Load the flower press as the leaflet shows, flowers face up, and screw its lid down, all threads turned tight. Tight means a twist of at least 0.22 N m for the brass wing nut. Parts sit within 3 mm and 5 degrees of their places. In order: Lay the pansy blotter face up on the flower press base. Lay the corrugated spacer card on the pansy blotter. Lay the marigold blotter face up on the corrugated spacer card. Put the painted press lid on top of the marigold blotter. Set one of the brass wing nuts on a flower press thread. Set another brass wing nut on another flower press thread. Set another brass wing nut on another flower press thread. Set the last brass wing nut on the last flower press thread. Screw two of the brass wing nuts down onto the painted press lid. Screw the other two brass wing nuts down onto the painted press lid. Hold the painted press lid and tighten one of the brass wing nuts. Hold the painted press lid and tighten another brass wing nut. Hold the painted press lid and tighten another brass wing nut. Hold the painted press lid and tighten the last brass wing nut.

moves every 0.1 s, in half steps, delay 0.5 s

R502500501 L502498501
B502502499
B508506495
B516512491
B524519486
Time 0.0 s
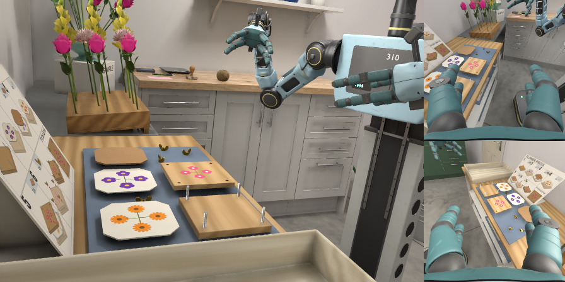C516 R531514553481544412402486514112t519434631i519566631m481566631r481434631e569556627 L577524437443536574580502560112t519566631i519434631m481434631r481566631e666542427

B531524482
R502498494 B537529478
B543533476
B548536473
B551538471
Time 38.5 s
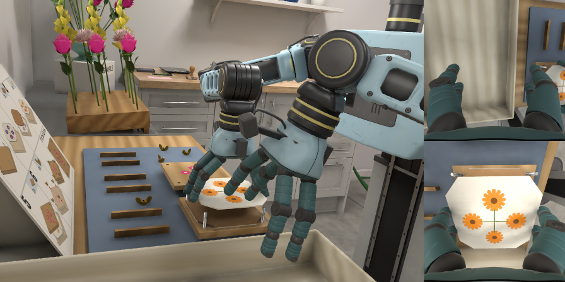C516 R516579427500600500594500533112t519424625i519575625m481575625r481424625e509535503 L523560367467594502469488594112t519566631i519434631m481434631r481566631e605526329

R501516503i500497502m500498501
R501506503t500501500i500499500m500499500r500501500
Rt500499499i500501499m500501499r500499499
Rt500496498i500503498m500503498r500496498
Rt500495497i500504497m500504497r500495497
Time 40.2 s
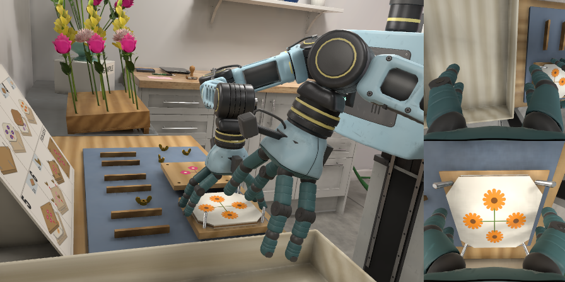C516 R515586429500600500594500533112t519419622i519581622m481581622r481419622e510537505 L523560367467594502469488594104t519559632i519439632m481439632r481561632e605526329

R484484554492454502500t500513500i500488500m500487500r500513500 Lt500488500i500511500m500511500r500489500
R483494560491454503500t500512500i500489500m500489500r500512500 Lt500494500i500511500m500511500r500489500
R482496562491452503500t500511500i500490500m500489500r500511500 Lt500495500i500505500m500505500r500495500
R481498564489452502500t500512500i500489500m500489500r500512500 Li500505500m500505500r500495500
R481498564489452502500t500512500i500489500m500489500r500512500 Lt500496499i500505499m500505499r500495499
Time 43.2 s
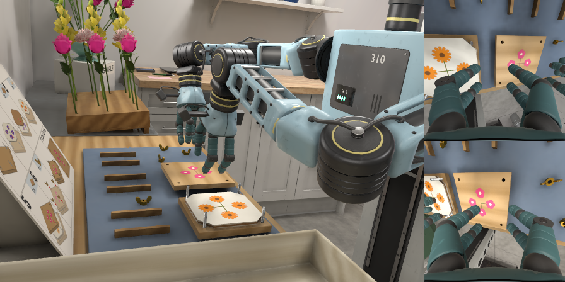C516 R494570489511595469468532589045t519469631i519531631m481531631r481469631e537517565 L506570454489595528468470590046t519531631i519469631m481469631r481531631e552539378

hold
hold
hold
hold
R505498496 L502498497
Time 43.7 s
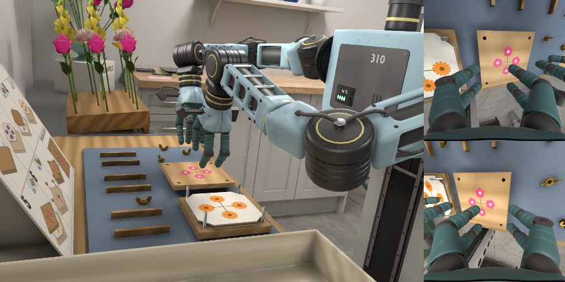C516 R494570489511595470468532589045t519469631i519531631m481531631r481469631e537517565 L505570460490595530468468589046t519531631i519469631m481469631r481531631e551538381

hold
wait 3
R503512495500502500500 L501512498
R502528494 L499526497502500501500
R502544494 L499544497e512526500
R502556497 L501556498
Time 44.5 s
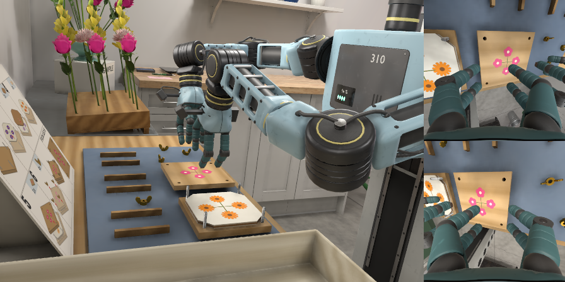C516 R495570489511595470468532589045t519469631i519531631m481531631r481469631e537517565 L505570460490595530468468589046t519531631i519469631m481469631r481531631e551538381

R504556498 L501558498
R504552498 L503554499
R503542499 L503544499
R503532499 L503532499
R503520495 L501520503
R505510489 L499510509
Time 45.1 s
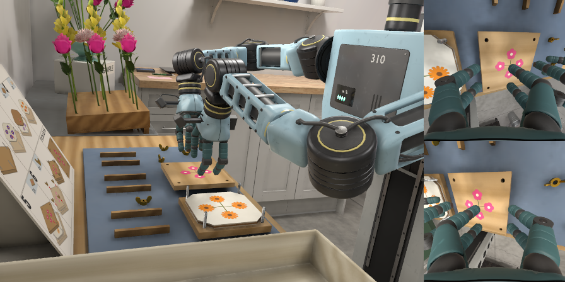C516 R494577488511595469469533589045t519469631i519531631m481531631r481469631e536519564 L505577459490594531469467589046t519531631i519469631m481469631r481531631e553543381

R507504485 L497502512
R508500484 L497500512
L499498509
hold
Ri500498499 Li500503500m500503500
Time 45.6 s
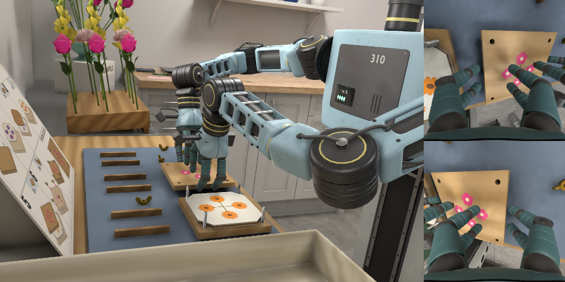C516 R495585488511595469469533589045t519469631i519531631m481531631r481469631e536521564 L504584460489594531469467589046t519531631i519469631m481469631r481531631e554545381

Ri500497499
Ri500496499m500496499 Li500504500m500505500
Li500505500
R502496497i500495499m500495499 L502496501
R504482498 L502482501i500506499m500506499
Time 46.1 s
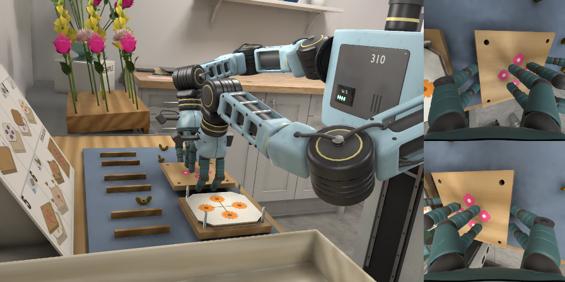C516 R495585486511595470469532589048t519469631i519534632m481534631r481469631e535521563 L504585462489595531469467589049t519531631i519466631m481466631r481531631e554544383

R503464495i500494500m500494500 L502466501
R504444493 L503444499i500507499m500507499
R509432487i500493500m500493500 L507432493i500507499m500507499
R515440465i500492499m500492499 L515440469i500507499m500507499
R524458437 L522458443m500508499
R532476413i500492499m500492499 L529476421i500508499
R536488400i500492499m500491499 L535490408m500508499e536514421
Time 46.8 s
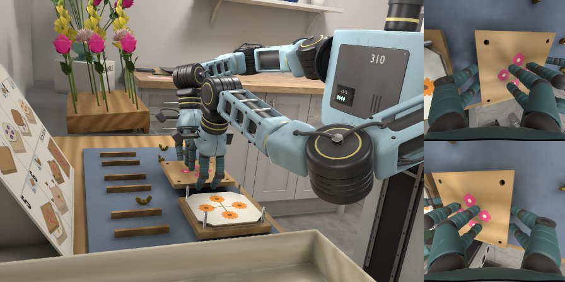C516 R495582486511595470469532590049t519469631i519534631m481534631r481469631e535520563 L504582461489595531468468589048t519531631i519467631m481467631r481531631e553543383

R539496394i500491499 L538496401e545518419
R542500394 L539500399m500509499
R541500396i500491499m500490499 L538502403i500509499
R538500401i500491499 L535500408
R533498415m500491498 L531500422i500509499m500509499
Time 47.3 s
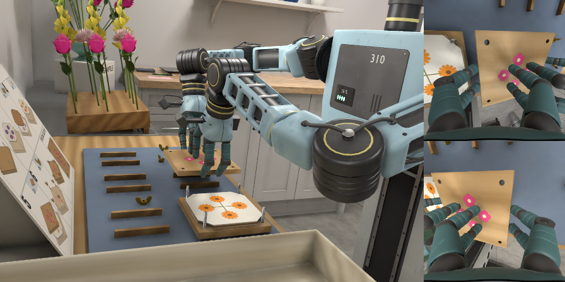C516 R498573477511595470469532590048t519469631i519533631m481533631r481469631e529522558 L507573452489595531468467589047t519531631i519467631m481467631r481531631e555542372

R528500430i500491499e466512445 L524500440m500510499
R520498454m500490498 L517500463
Li500510499
Ri500490498
hold
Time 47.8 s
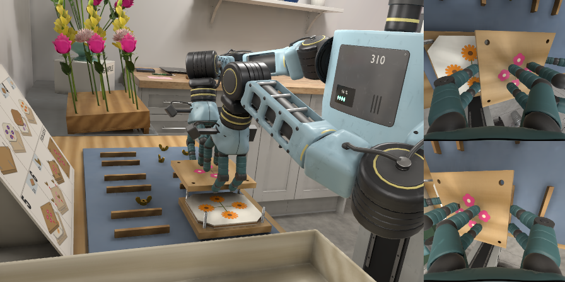C516 R505574457511595470469532590047t519469631i519532631m481532631r481469631e519529546 L514573433489594531468467589047t519531631i519468631m481468631r481531631e566544357

Li500510498m500511498
hold
hold
Li500510498
Rm500490499
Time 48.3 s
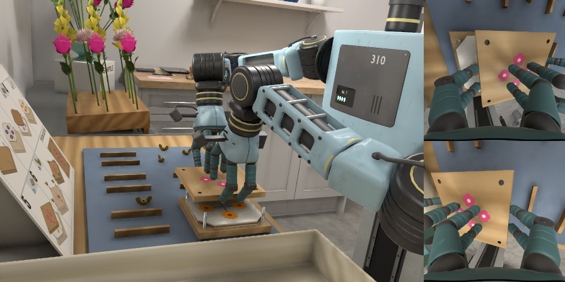C516 R507574451511595470469532590047t519469631i519532631m481532631r481469631e517529542 L516574426489595531468468589047t519531631i519468631m481468631r481531631e569544353

hold
Ri500490499m500489499
R504498493m500489498 L502498504i500510499
R508500484 L506498494
R513500473i500489498 L509500482
R517502459m500489498 L514502471m500511499
R520502451 L517502463m500511498
R520502451 L517502463i500511498
R518500457 L515500469502500501500
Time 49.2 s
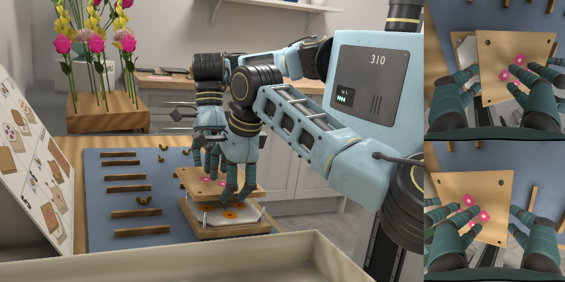C516 R508574450511595470469532590046t519469631i519532631m481532631r481469631e517529541 L516574425490595530468468589046t519531631i519468631m481469631r481531631e569544353

R515498469 L510500480
R510498480m500489498 Lm500512498
R506506490 L503508499
R504516493 L502516504
R503516495 L501516506
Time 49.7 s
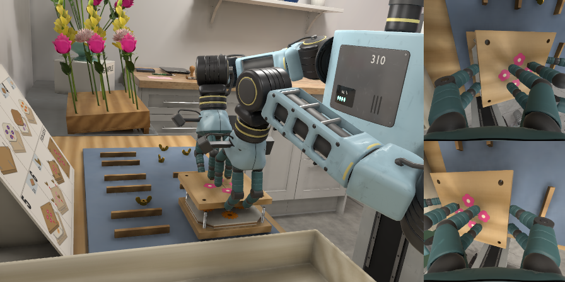C516 R510575443511595470469531590046t519469631i519531631m481531631r481469631e514531536 L519574419489595531468468589046t519531631i519468631m481468631r481531631e574543348

hold
hold
hold
hold
Rm500488498
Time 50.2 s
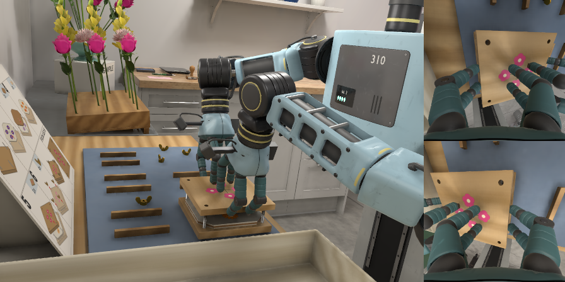C516 R511576441511595470469532590046t519469631i519531631m481531631r481469631e513532533 L520576416489595530468468589046t519531631i519469631m481469631r481531631e577543346

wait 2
R505508496 L500508507
R505518496 L500518507
R505524496 L503524507
R504524493 L503524507
R504518493i500489499 L501518506
R505510496
R502502504 L504504498
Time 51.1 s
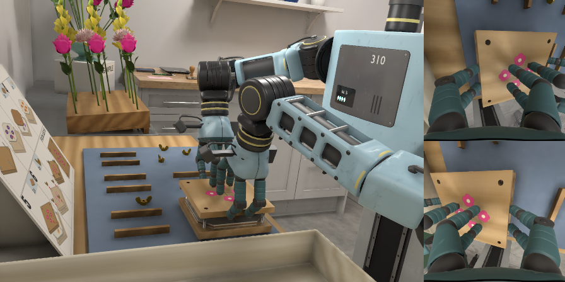C516 R511578441511595470469532590046t519469631i519531631m481531631r481469631e514533533 L519578416489595530468468589046t519531631i519469631m481469631r481531631e577544346

R500500512 L506500490
R500498512
Rm500492499 L506498494m500508499
Ri500495498m500495499 Li500505499m500505499
Ri500498499m500497500 Li500502500m500503500
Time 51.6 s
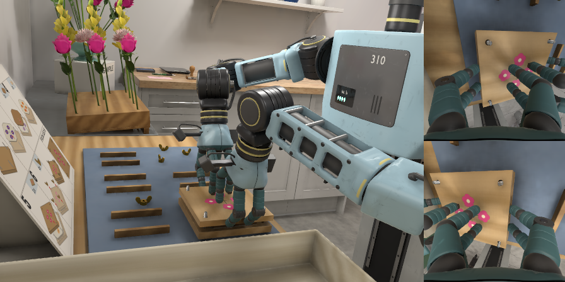C516 R511582441511595470469532590046t519469631i519531631m481531631r481469631e514534533 L520582416489595530468468589045t519531631i519469631m481469631r481531631e578545346

Ri500499499m500499500 Li500501500m500501500
Ri500501500m500500501 Li500499500m500500501
Ri500502500m500501500 Li500499500m500499500
R501494498i500502500m500502500 L502494501i500498500m500498500
R500472500i500503500m500502500 L502470501i500497501m500498500
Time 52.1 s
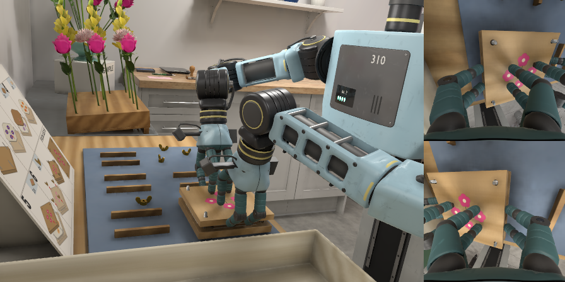C516 R510582443511595470469532589039t519469631i519524630m481524630r481469631e515534535 L520582414489594531468467589039t519531631i519475630m481475630r481531631e580545345

R500446500t500506500i500495501m500493500r500506500 L501442498t500495500i500504501m500506500r500495500
R490426501503498507500t500512500i500489501m500488500r500512500 L503416481496500502500i500504501m500505500
R478422500505498515500t500512500m500488500r500512500 L505404458491498506500t500495500i500505500m500505500r500495500
R462442500507496526500t500511500i500495500m500495500r500512500 L508420422486498510500t500494500i500505500m500505500r500495500
R450466496510496537500t500505500i500495500m500497500r500505500 L510444392481496514500t500494500i500506500r500495500
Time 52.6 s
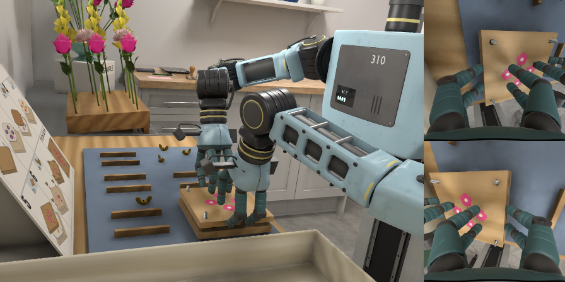C516 R510582443511595469469532589041t519469631i519527630m481527631r481469631e515534535 L520581414489594531468467589041t519531631i519474630m481473631r481531631e580545345

R441490495511496543500t500502500i500499500m500499500 L509464371478496516500t500494500m500504500r500495500
R434504496511496545500t500504499i500491498m500491498r500506498 L510474362474496519500t500494500i500506500m500505500r500495500
R423522498511496543500t500501500i500499500m500499500r500501500 L511478360474496519500t500494500i500506500r500495500
R415538500508496536500t500505499i500493498m500494498r500507498 L510480362474496519500t500494500i500506500m500504500r500495500
R419550500506498528500t500500501i500502501m500503501r500500501 L510482373475496517500t500494500i500506500m500504500r500495500
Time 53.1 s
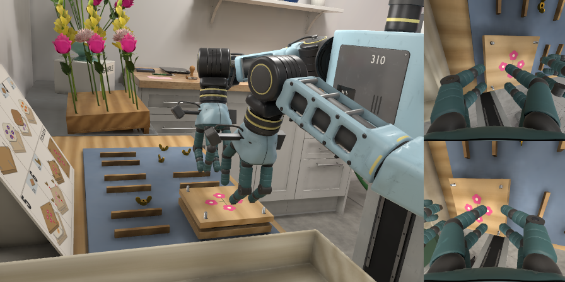C516 R506569443503596472465527590018t519483631i519518631m481516631r481482631e512528533 L521566407485595526469470590029t519523631i519479631m481480631r481525631e582537340

R431550501504498519500 L509486394479496515500t500494500m500504500r500495500
R454536501t500498500i500503501 L508490432485498509500m500504500r500495500
L506494466m500504500r500495500
R492508502501500503500 L503496488i500502500m500501500r500499500
Li500501500m500501500r500496500
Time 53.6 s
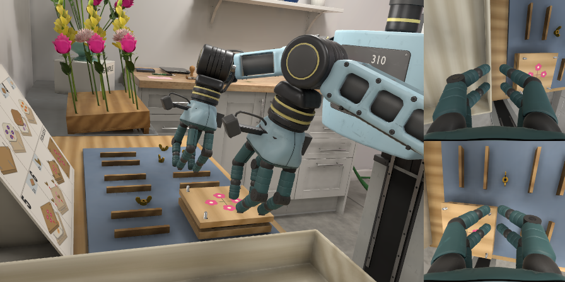C516 R490572442477595478457510590008t519487631i519512630m481511630r481487630e511528529 L522561379472595510469481593011t519514631i519487631m481485631r481518631e599529330

Lr500497500
Lm500501500
hold
hold
hold
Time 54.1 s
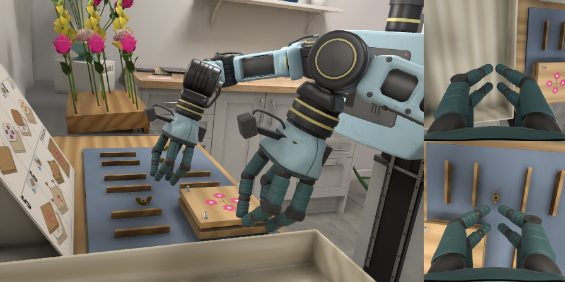C516 R483578442471594480456506590012t519486631i519514631m481514631r481486631e511529528 L523560367467594502469487594002t519509631i519491631m481490631r481512631e605526329

hold
R501500503 L501500503
L500500504
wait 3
L503498502
hold
hold
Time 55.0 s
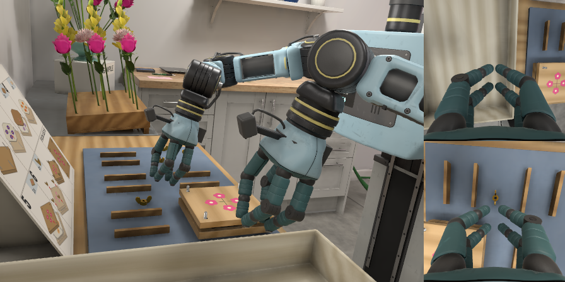C516 R483578442471594480456506590012t519486631i519514631m481514631r481486631e511529529 L522560367467594502469487594002t519509631i519491631m481491631r481509631e605526329

R494502498504500493500
R485506493509502487500
R474512488514502478500
R466516483518504471500
R462520481522504469500
R464520479522504469500
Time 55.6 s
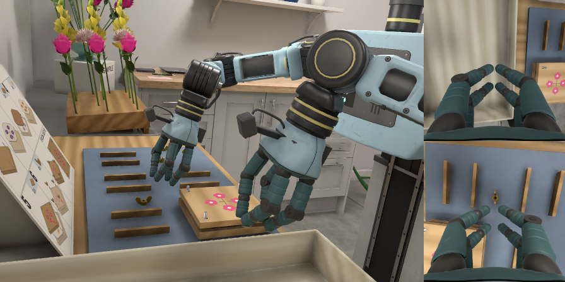C516 R482578442472594481456505590012t519486631i519514631m481514631r481486631e511529528 L523560368467594502469487594002t519509631i519491631m481491631r481509631e605526329

R470522483518502471500
R477524488514502478500
R487530491509502487500
R495534497
R500526500
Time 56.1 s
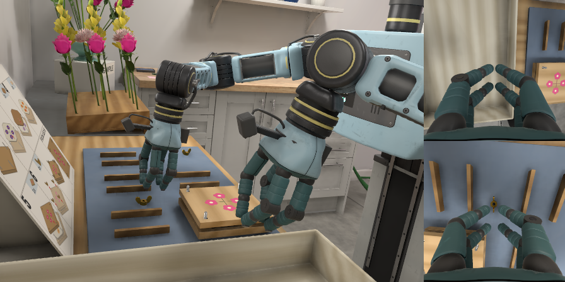C516 R476582439490599493459502591012t519486631i519514631m481514631r481486631e508529515 L522560368467594502469487594002t519509631i519491631m481491631r481509631e605526329

R501516503
hold
hold
hold
hold
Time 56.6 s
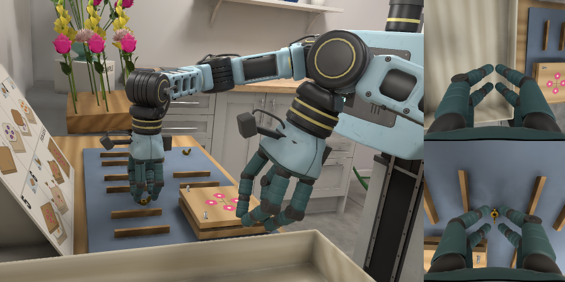C516 R473588437500600500460500592012t519486631i519514631m481514631r481486631e508530506 L523560367467594502469487594002t519509631i519491631m481491631r481509631e605526329

hold
Rt500504500i500495500m500495500r500505500
hold
Rt500504501i500494500m500495500r500505500
Rt500504501i500494500m500495500r500505500
Rt500505500i500494500m500495500r500505500
Ri500498500m500497500r500503500
R502486501t500504498i500494497m500494497r500506497
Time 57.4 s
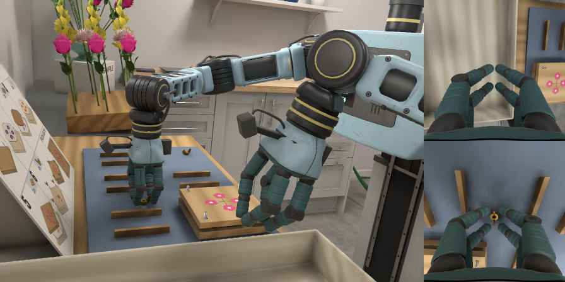C516 R473589437500600500460500592009t519487631i519512631m481512631r481488631e508530506 L523560367467594502469487594002t519509631i519491631m481491631r481509631e605526329

R502462501t500507496i500488494m500488494r500512494
R504430500t500509495i500484492m500485492r500515492
R511402498i500486492
R533400486500494500500
R564422467500484500500
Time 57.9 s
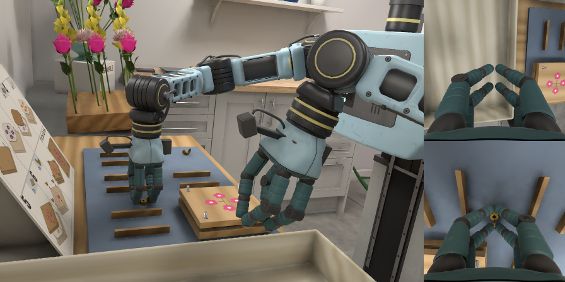C516 R473589437500600500460500592000t519492632i519508632m481508632r481492632e508530506 L523560367467594502469487594002t519509631i519491631m481491631r481509631e605526329

R593452451500474500500
R613476439501470498500
R619492436501470498500
R619502436501470498500
R611510443498474499500
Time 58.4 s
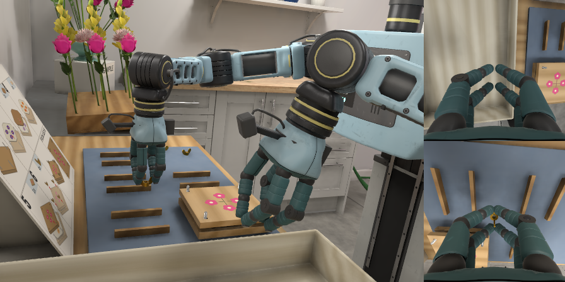C516 R476574436500600500459500591000t519493631i519506631m481507631r481493631e506524506 L523560368467594502469487594002t519509631i519491631m481491631r481509631e605526329

R596518450498480499500
R581522459498488499500
R567526467
R548522476500496500500
R529514488
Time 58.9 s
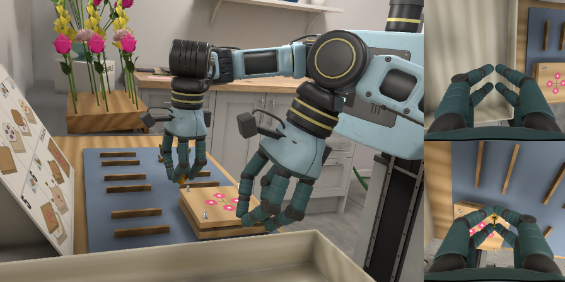C516 R498570423500600500442499581000t519493630i519506631m481507631r481493631e507524498 L523560367467594502469487594002t519509631i519491631m481491631r481509631e605526329

hold
hold
R503500502498500499500
hold
R501500503
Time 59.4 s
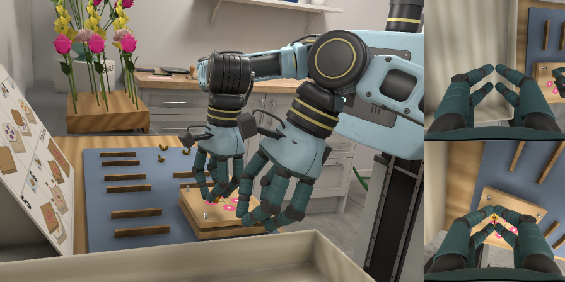C516 R512575415500600500436500577000t519493630i519506631m481507631r481493631e509527491 L523560367467594502469487594002t519509631i519491631m481491631r481509631e605526329

hold
hold
hold
hold
hold
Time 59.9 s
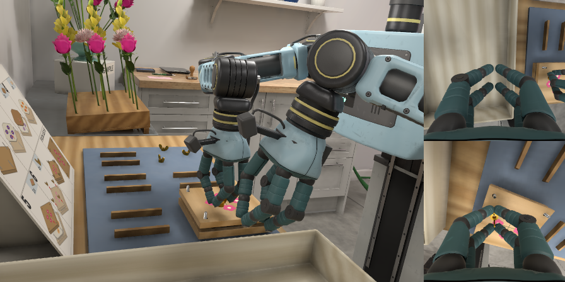C516 R513575415500600500435500576000t519493630i519506631m481507631r481493631e509527491 L523560367467594502469487594002t519509631i519491631m481491631r481509631e605526329

R488498492
R474498481
R465498473
R465498470
R475498479
R488500490t500507497i500487494
R496504500
R499506502
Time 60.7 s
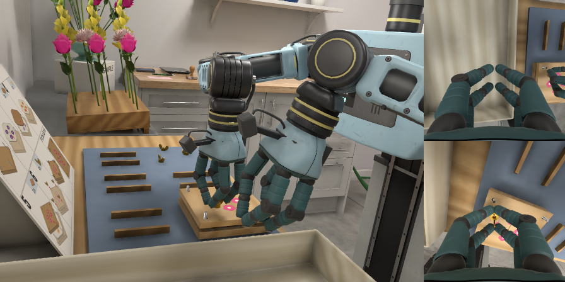C516 R509575413500600500435500576000t519493630i519506631m481507631r481493631e509527489 L523560367467594502469487594002t519509631i519491631m481491631r481509631e605526329

R501508503
R501508503
hold
hold
hold
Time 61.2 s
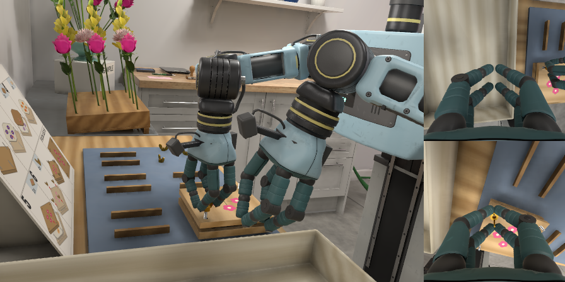C516 R506576410500600500435500576000t519493631i519506631m481507631r481493631e510526486 L523560367467594502469487594002t519509631i519491631m481491631r481509631e605526329

R502500501
hold
hold
hold
R501502503
R501506503
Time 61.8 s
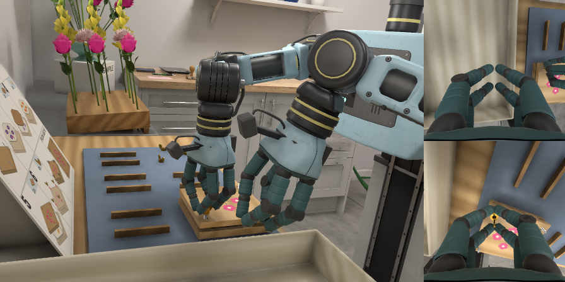C516 R506577410500600500435500576000t519493631i519506631m481507631r481493631e510527486 L523560367467594502469487594002t519509631i519491631m481491631r481509631e605526329

R501508503
R501508503500508500500
R501504503500546500500
R502502501500590500500
R502500501500624500500
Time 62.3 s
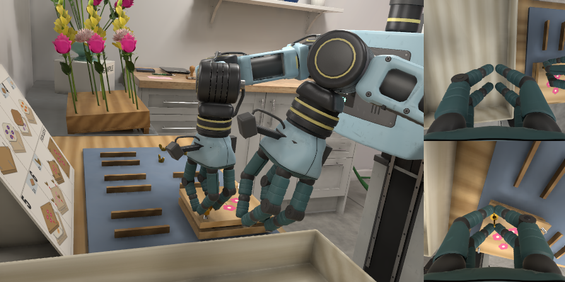C516 R506577410500600500435500576000t519493631i519506631m481507631r481493631e510527486 L523560367467594502469487594002t519509631i519491631m481491631r481509631e605526329

R502500501500642500500
R502500501500648500500
R502500501500650500500
R502500501500650500500e509522494
R502500501500644500500t500505498i500490496m500489495r500511495
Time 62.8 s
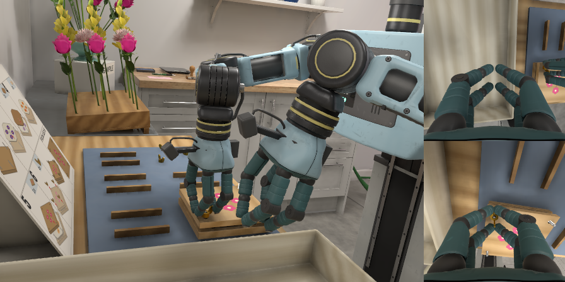C516 R506579410500600500468500595000t519492631i519506631m481507631r481494631e510528486 L523560367467594502469487594002t519509631i519491631m481491631r481509631e605526329

R502498501500606500500t500502499i500497498m500496498r500504498
Rt500499500i500501500m500501500r500499500
Rt500497500i500503500m500503500r500496500
Rt500495500i500505500m500505500r500495500
Rt500494500i500507500m500506500r500493500
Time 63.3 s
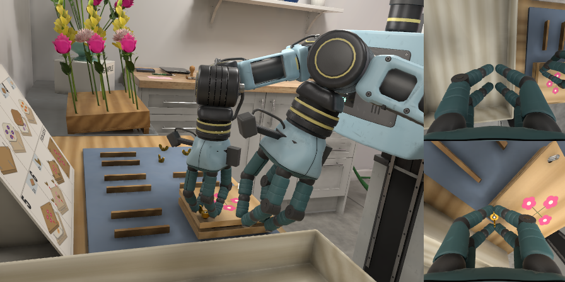C516 R506579410500600500564500577000t519492631i519506631m481507631r481494631e512532486 L523560367467594502469487594002t519509631i519491631m481491631r481509631e605526329

R501500503t500497500i500505500m500504500
hold
hold
hold
hold
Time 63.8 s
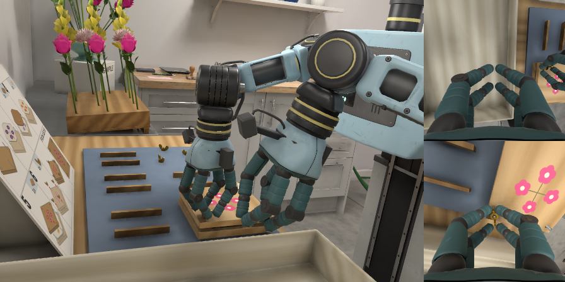C516 R506578409500600500582500557006t519488631i519510631m481512631r481490631e512533486 L523560367467594502469487594002t519509631i519491631m481491631r481509631e605526329

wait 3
R501472503
R499448509
R492436538500500504500e480464528
R483440570500500507500e472462565
R475460605500500512500 L501498503
R469478625501500513500
R467492636500500514500
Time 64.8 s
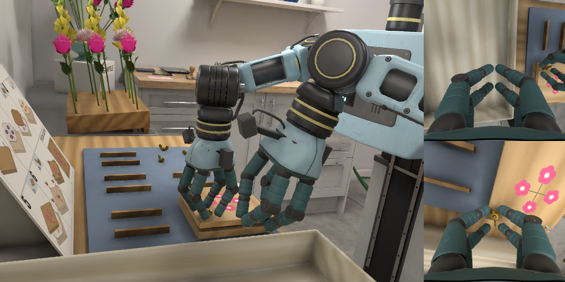C516 R506577410500600500582500557012t519486631i519514631m481515631r481485631e512531486 L523560367467594502469487594002t519509631i519491631m481491631r481509631e605526329

R467498640500500514500
R467502640502498516500
R466502642503498514500
R466502642503498514500
R465502644503500514500
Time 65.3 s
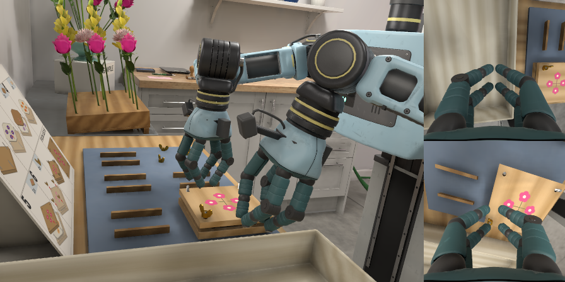C516 R501568426493600499582506557012t519486631i519514631m481515631r481485631e507527504 L522560367467594502469487594002t519509631i519491631m481491631r481509631e605526329

R466502642502500516500
R466504642502500516500
R467508640500498514500
R467512640500498514500
R467524636500500514500
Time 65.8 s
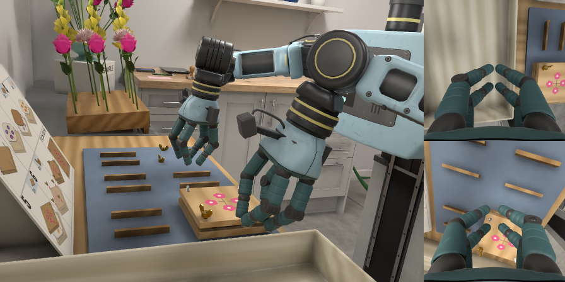C516 R494568453483599499580514558012t519486631i519514631m481515631r481485631e511526532 L522560367467594502469487594002t519509631i519491631m481491631r481509631e605526329

R469536630501500513500
R475542610502500511500
R479538589
R488524556
R495512530
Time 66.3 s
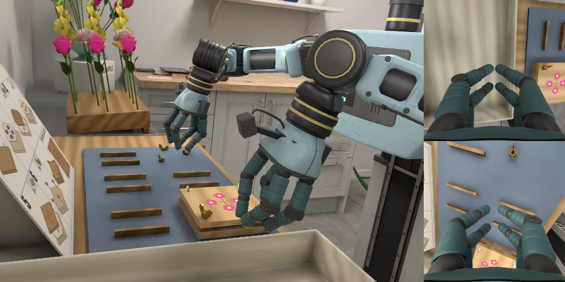C516 R486570481473596498578523558012t519486631i519514631m481515631r481485631e527521557 L522560368467594502469487594002t519509631i519491631m481491631r481509631e605526329

R500504512
hold
hold
hold
hold
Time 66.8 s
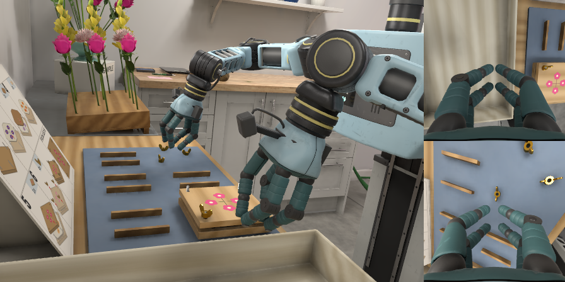C516 R482576500468595499576527559012t519486631i519514631m481515631r481485631e539517566 L522560368467594502469487594002t519509631i519491631m481491631r481509631e604526329

hold
hold
R502498497
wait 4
R492506505501502491500
R482514510500502481500
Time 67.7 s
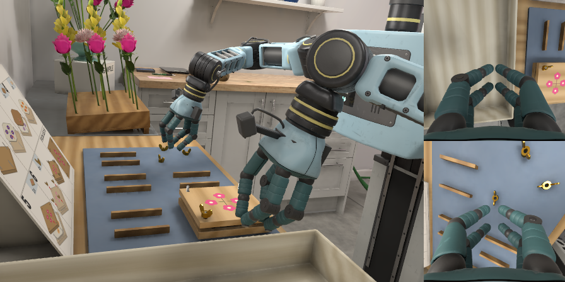C516 R482577500468595499577527559012t519486631i519514631m481515631r481485631e539517566 L522560368467594502469487594002t519509631i519491631m481491631r481509631e604526329

R469524516500504467500
R464530519500506460500
R465532518499506457500
R470534514499506461500
R479538510500504474500
R488542507
